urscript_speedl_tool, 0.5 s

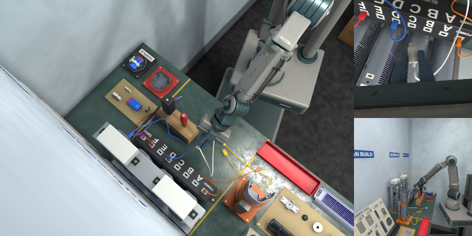R 24 1118 299, -52 76 -38, 81 30 -51, 15. Camera 1351, -5 94 34, 100 5 0

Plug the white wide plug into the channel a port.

speedl(in_tool([-0.048, 0.115, 0.158, -0.19, -0.19, 0.54]), a=5)
rq_move(255)
